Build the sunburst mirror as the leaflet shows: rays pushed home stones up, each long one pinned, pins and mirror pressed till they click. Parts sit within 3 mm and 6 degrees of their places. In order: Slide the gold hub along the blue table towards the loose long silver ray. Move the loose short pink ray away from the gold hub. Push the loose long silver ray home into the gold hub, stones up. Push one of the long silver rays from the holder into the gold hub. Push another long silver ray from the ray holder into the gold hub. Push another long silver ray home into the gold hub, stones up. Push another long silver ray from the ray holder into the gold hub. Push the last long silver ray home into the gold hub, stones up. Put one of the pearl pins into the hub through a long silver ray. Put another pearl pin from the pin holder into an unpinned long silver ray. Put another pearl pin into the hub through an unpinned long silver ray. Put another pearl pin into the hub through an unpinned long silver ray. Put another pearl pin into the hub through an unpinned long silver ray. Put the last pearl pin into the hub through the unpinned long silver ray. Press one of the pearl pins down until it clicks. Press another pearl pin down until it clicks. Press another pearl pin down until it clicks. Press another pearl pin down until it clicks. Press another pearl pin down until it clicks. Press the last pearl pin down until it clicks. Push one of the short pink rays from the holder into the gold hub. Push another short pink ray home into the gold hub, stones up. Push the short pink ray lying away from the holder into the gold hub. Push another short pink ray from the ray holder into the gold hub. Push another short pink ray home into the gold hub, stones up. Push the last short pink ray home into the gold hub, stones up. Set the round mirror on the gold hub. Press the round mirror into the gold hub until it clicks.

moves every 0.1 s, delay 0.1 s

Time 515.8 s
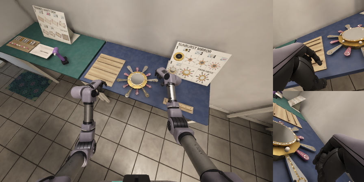C566 R547678374482592534455462581000t521544580i520547624m505543574r489540566l473537560e557634260 L432666332519598506486509401022t515479624i523428626m505457574r489460566l473463559e426648229 E500566

L460491465505506510500
L472493475504505507500
L484496485503503504500
L493498494501502502500
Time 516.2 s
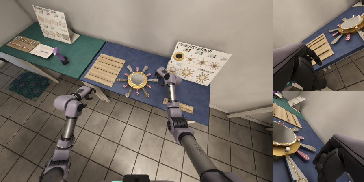C566 R547678373481592533455462581000t521544580i520547624m505543574r489540566l473537560e557634260 L415662318505599513475514404022t515479624i523428626m505457574r489460566l473463559e401640211 E500566

L498500498
L499500501500500500500
hold
L500500500 B500501501
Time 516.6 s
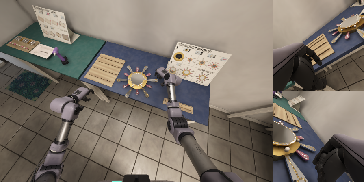C566 R547678374481592533455462581000t521544580i520547624m505543574r489540566l473537560e557634260 L413662316504599514473514405022t515479624i523428626m505457574r489460566l473463559e396638208 E500566

B496506511
B488514528
B481521543
B479525550
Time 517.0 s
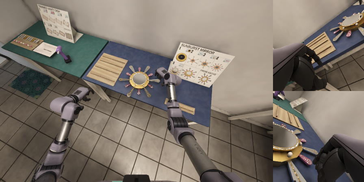C566 R544679370481592533454462580000t521544580i520547624m505543574r489540566l473537560e554635256 L410663312504599514475515404022t515479624i523428626m505457574r489460566l473463559e393639203 E500566

B481522544
B487515530
hold
hold
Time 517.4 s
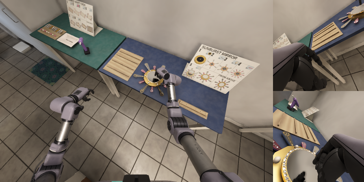C566 R544678371481592533454462580000t521544580i520547624m505543574r489540566l473537560e557634258 L411662311503599514475514404022t515479624i523428626m505457574r489460566l473463559e397637203 E500566

hold
hold
hold
hold
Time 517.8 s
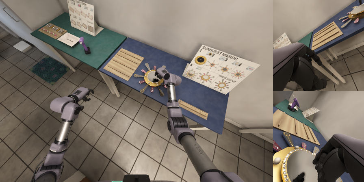C566 R547681376481592533455462581000t521544580i520547624m505543574r489540566l473537560e558637262 L413665318504599514474514404022t515479624i523428626m505457574r489460566l473463559e397640210 E500566

R500502500
R500504500
R500507501
R500509501
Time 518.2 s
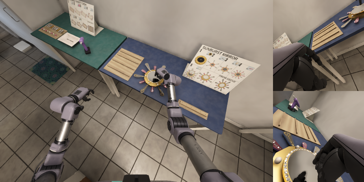C566 R547682376481592533455462581000t521544580i520547624m505543574r489540566l473537560e558637263 L413664318504599514474514404022t515479624i523428626m505457574r489460566l473463559e397640210 E500566

R500510501
R500511500
R500510499
R500509498
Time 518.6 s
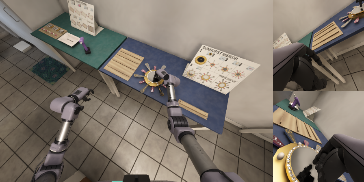C566 R547686377481592533455462581000t521544580i520547624m505543574r489540566l473537560e558636264 L413664318504599514474514404022t515479624i523428626m505457574r489460566l473463559e397640210 E500566

R500509497
R500512495
R500516494
R500519493i500501500
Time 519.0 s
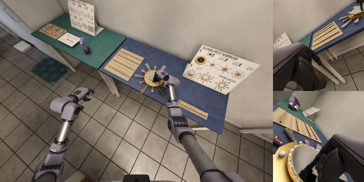C566 R547687377481592534455460580000t521544580i520547624m505543574r489540566l473537560e558636263 L413665319504599514474515405022t515479624i523428626m505457574r489460566l473463559e397640210 E500566

R500522491
R500524490i500502501
hold
hold
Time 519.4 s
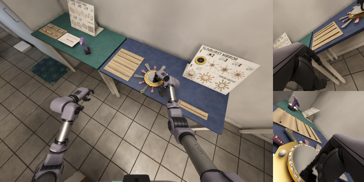C566 R548685372479591535455459579000t521544580i520547624m505543574r489540566l473537560e562634258 L415662313504599514476515404022t515479624i523428626m505457574r489460566l473463559e401638204 E500566

hold
hold
R498516495
R498508498
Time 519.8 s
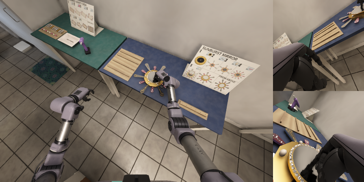C566 R547685371479591535455459580000t521544580i521549625m505543574r489540566l473537560e559634257 L413662313504599514475515404022t515479624i523428626m505457574r489460566l473463559e397638204 E500566

R498496499i500499500
R499484497i500499499
R502473492
R508471485
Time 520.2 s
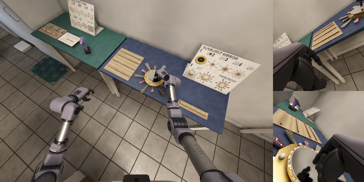C566 R547683375481592533455461581000t521544580i520547624m505543574r489540566l473537560e558637262 L413664318504599514474514404022t515479624i523428626m505457574r489460566l473463559e397640210 E500566

R517477474i500498500
R526481465
R533482457
R536480453i500501500
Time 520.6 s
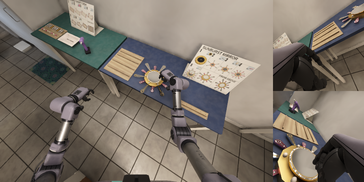C566 R556672362481592534455462581000t521544580i520546624m505543574r489540566l473537560e563644251 L413664318504599514474514404022t515479624i523428626m505457574r489460566l473463559e397640210 E500566

R536480453
R537479452
R536480454
R533482457
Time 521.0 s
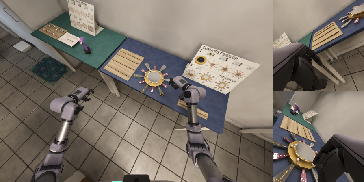C566 R572663341482592534455462581000t521544580i520547624m505543574r489540566l473537560e583648231 L413664318504599514474514405022t515479624i523428626m505457574r489460566l473463559e397640210 E500566

R524487469
R515491480
R506496491
hold
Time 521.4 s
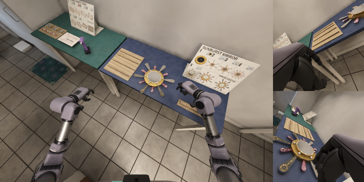C566 R581658329481592534455462581000t521544580i520547624m505543574r489540566l473537560e605639215 L413664318504599514474514404022t515479624i523428626m505457574r489460566l473463559e397640210 E500566

hold
hold
Ri500498500
Rt500500508i501507502m500500504r500500501
Rt498492529i502527505m500502521r500499513l500499505
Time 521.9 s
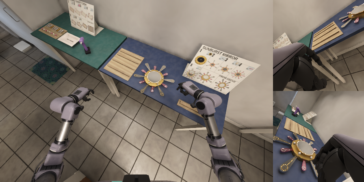C566 R581658329481592533455462581000t521544581i520547624m505543574r489540566l473537560e606638215 L413664318504599514474514404022t515479624i523428626m505457574r489460566l473463559e397640210 E500566

Rt496468542i504540504m500523542r500508537l500501526
Rt495450533i504546499m500555544r497544553l496525546
Rt496455514i503534495m500553527r495561541l489555539
Rt498472500m500535508r496550516l488558516
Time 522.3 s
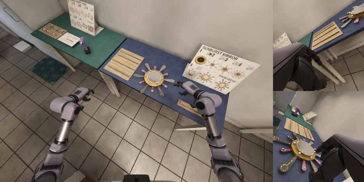C566 R581658329481592533455462581066t516506625i525594628m505580624r488563617l471549600e606638215 L413664318504599514474514404022t515479624i523428626m505457574r489460566l473463559e397640210 E500566

Rm500517500r497528500
Rr499512498l497514495
Rl499506497
hold
